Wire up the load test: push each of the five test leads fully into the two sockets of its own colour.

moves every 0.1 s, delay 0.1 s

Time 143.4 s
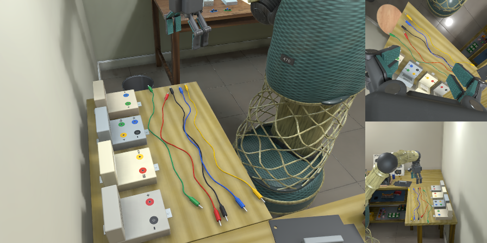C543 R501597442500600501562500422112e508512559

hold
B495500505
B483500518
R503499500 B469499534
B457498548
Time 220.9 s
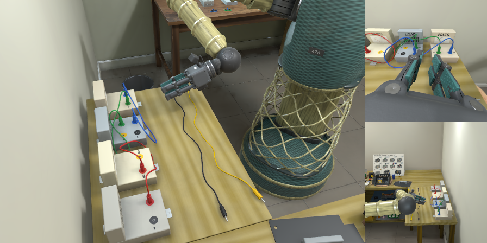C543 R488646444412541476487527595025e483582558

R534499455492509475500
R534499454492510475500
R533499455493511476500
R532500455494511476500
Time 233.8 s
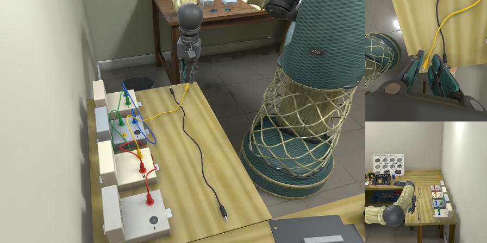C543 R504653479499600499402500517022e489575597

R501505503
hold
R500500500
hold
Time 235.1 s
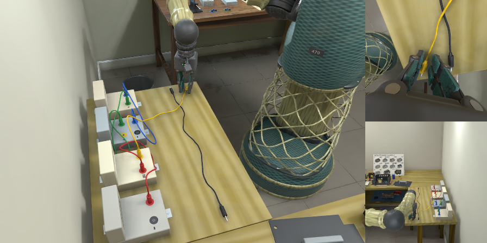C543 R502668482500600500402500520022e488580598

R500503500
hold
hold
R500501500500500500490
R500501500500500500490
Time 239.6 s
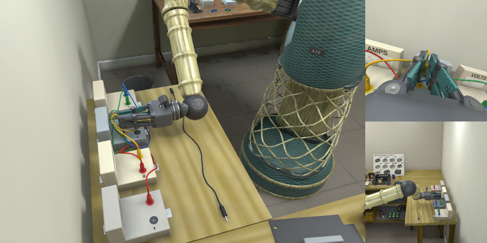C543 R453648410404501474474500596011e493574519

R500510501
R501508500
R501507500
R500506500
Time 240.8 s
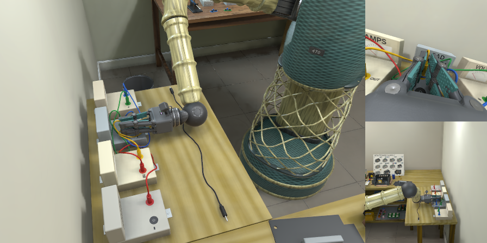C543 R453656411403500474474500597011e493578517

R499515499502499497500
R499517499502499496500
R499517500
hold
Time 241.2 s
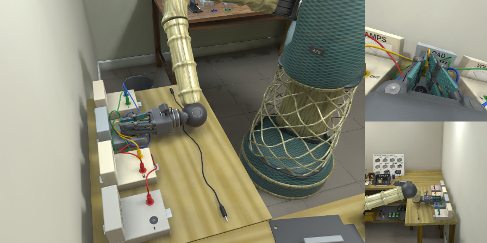C543 R453657411404500474474500596011e493579516

R499512500501500497500
R500508500501500498500
R500504500501500499500
R501501500500500500500
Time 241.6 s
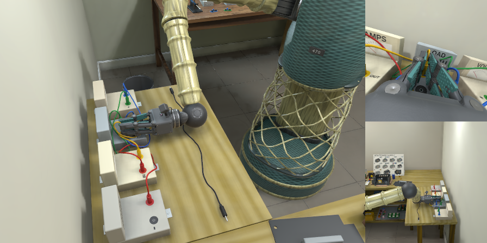C543 R453657411404500474474500596011e493579516

R501500500
hold
hold
R500504499501500499500
R500509499501500497500
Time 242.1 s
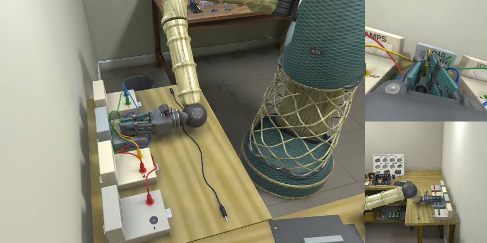C543 R453657411403499474474500597011e493579516

R499514499
R499518500501499496500
R499519500
hold
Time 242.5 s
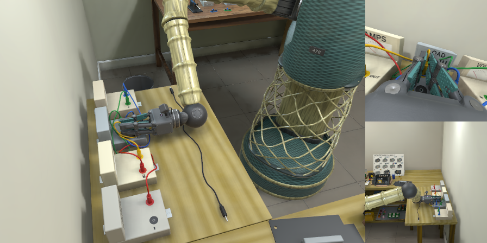C543 R453657411403500474474501597011e492580516

R499514500502500497500
R500509500501500498500
R500505500501500499500
R500503500
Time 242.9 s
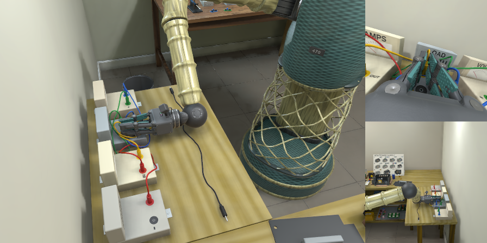C543 R453657411403500474474500597011e492580516

R500502500
hold
R501502500500500500500
hold
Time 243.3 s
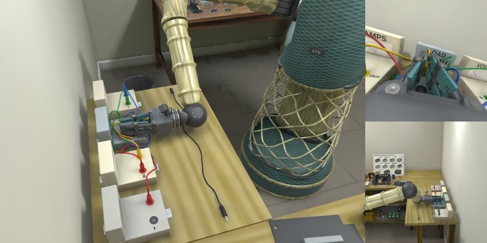C543 R453657411403500474474500597011e492579517

hold
R501498500e502496499
R501495500500500500500
R501492500499500501500
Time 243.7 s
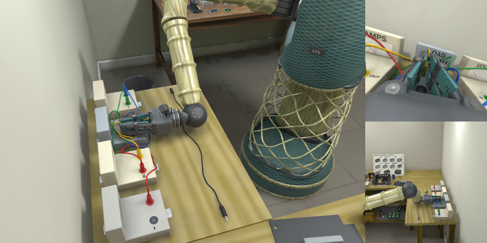C543 R453657411403500474474500597011e493579516

R501488500
R501485500500500501500
R501482500
R502479500499500501500
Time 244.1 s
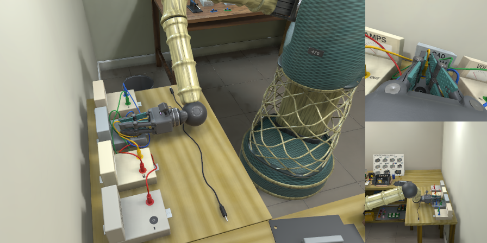C543 R453655411404501474474500596011e493577517

R503484501
R507483502
R514482504
R521490506
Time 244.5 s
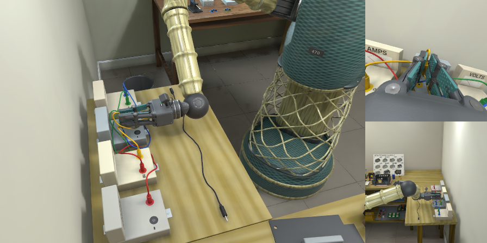C543 R454646411404500474474500596011e493572520

R523503506
R516516505
R507522502
R493518498
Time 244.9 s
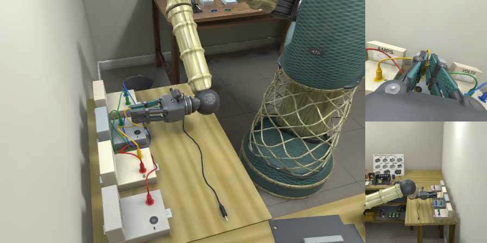C543 R463646414404500474474500596011e494572520

R481511494
R480505494
R484501495e500499500
R488499497
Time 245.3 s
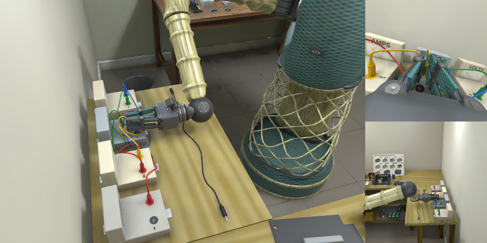C543 R457652412403500474474500597011e493576518

R492498498
hold
hold
hold
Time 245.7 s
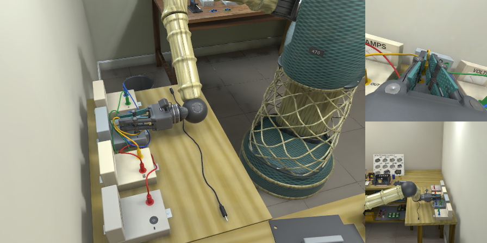C543 R453652411404500474474500596011e493576518

hold
hold
R497502499
R494504498
R493504497
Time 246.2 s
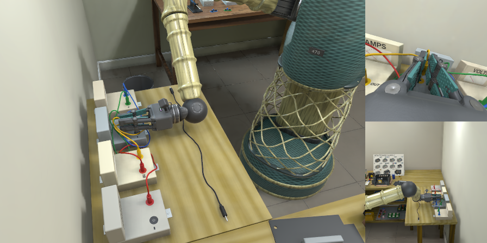C543 R453652411404500474474500596011e493576518

R493501498
R496499499
hold
R500500500
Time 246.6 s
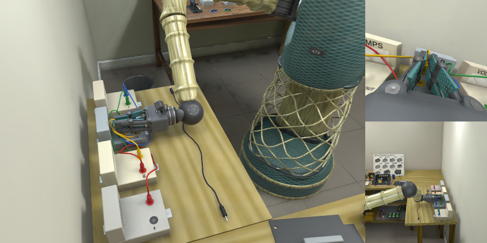C543 R450653410404500474474500596011e493577518

hold
R501500500
R505499501
R508499502
R508500502
R506502501
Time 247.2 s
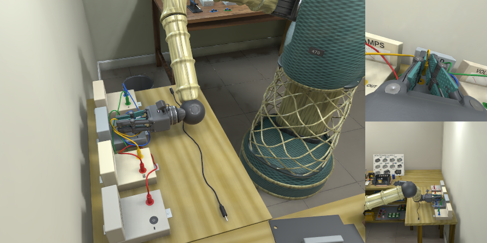C543 R452653410404500474474500596011e493577518

R503505500
R501506500
R501504500
hold
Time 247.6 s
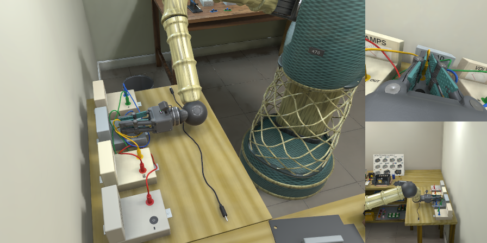C543 R453655411403500474474500597011e493577517

hold
R500506500501500499500
R500510500501500498500
R500513499
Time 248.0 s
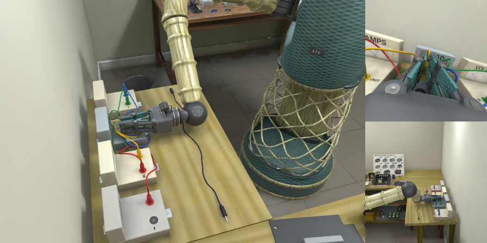C543 R453655411403499474474500597011e493578517

R500514499501500498500
R499517499501499496500
R498520499502499495500
R498520499
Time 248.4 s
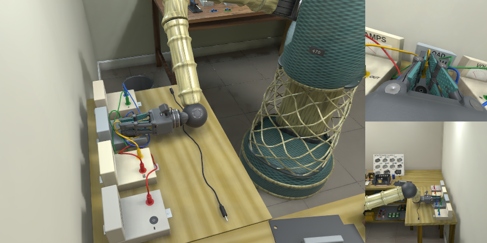C543 R453657411403500474474500597011e493579516

hold
R499513500501500497500
R500508500500499498500
R500504500500499499500
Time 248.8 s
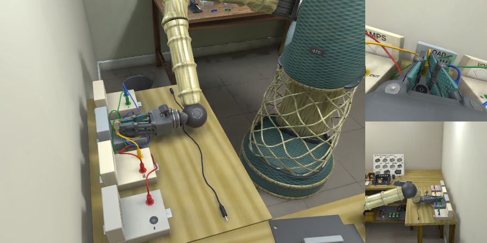C543 R453657411403500474474500597011e493580516

R500501500
R501500500500500499500
R501500499500500500500
hold
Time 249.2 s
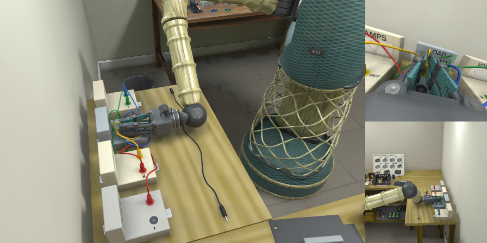C543 R453657411404500474474500596011e493579516

hold
R501500500500500500511
hold
hold
R500500500
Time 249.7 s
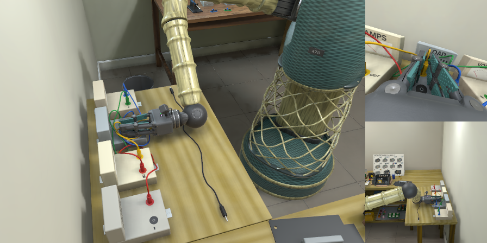C543 R453657411404500474474500596022e493579516

R502500500
R506500501
R514499504500500499500
R524498507
